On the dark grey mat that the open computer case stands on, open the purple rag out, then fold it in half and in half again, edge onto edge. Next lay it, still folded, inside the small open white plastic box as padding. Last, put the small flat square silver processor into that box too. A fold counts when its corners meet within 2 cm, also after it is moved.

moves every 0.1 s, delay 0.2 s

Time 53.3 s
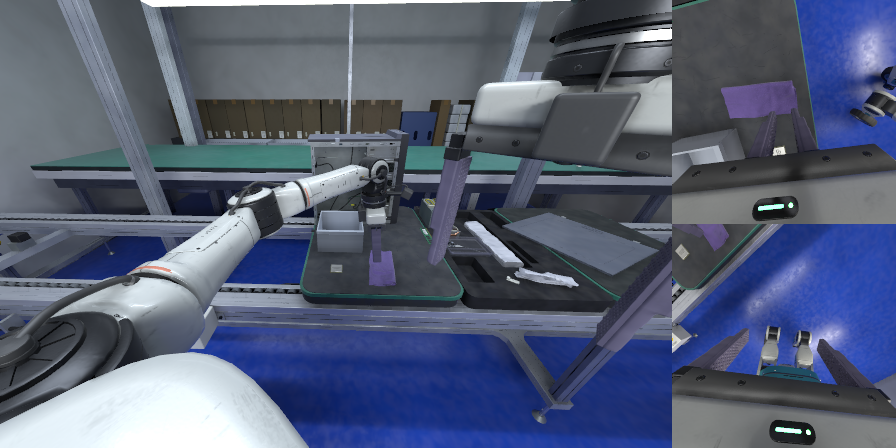C529 R543543290500600500569500427128e571488222 L532606387511599499492500400028e464547344

hold
hold
hold
L503504497501501501500
L505509494
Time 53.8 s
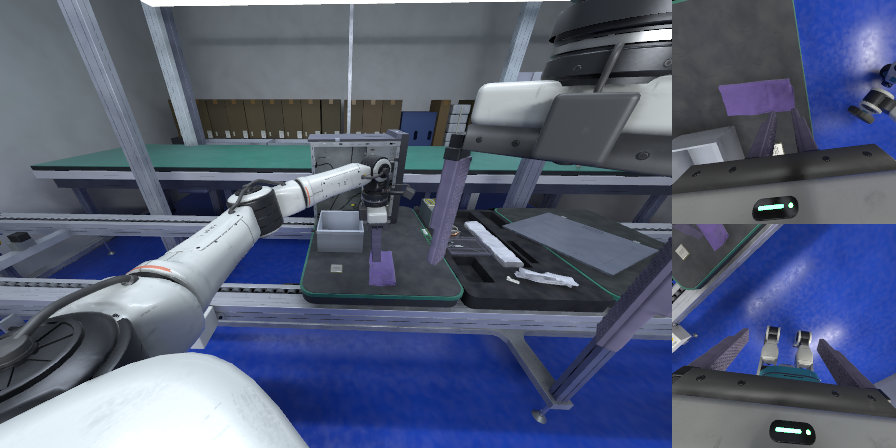C529 R543543290500600500569500427128e571488222 L531605386509600499492500400028e464546344

L508515491502502501500
L510520489503502502500
L511523488503502502500
L509525489503502502500
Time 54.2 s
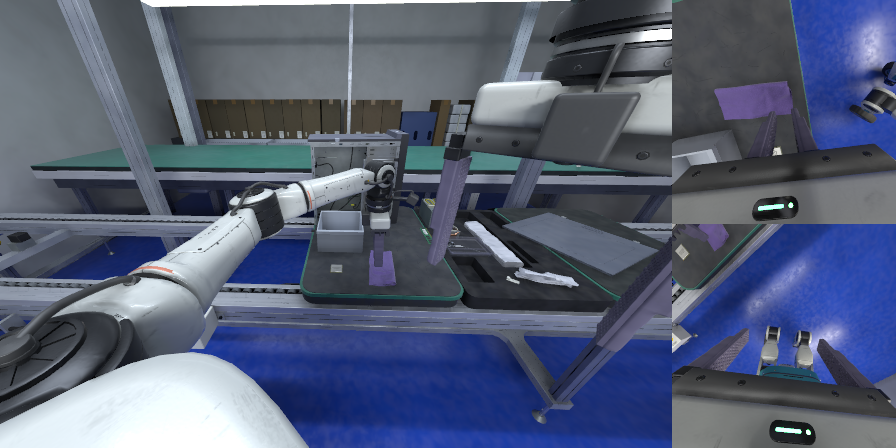C529 R543543290500600500569500427128e571488222 L534610383507600501490502401028e465549344

L505525493
L502524497
L501519499
L501515500
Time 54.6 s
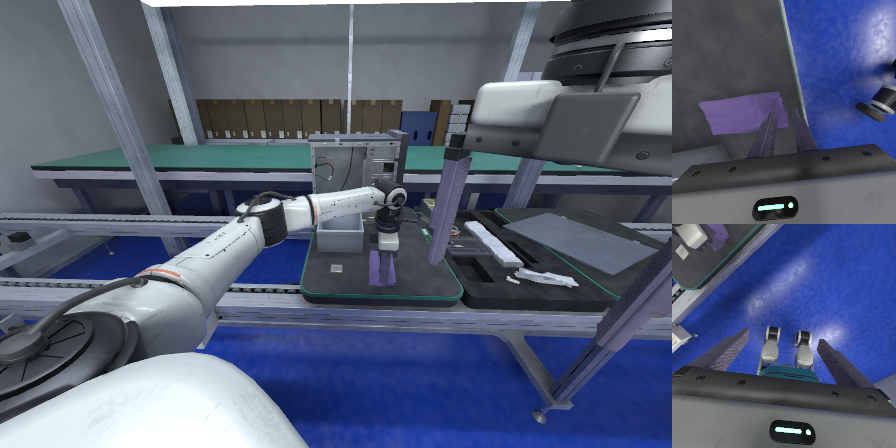C529 R543543290500600500569500427128e571488222 L537619379504600505487505401028e466552344

L500511501
L499509501500500500493
L500505502
L500504504500500500486
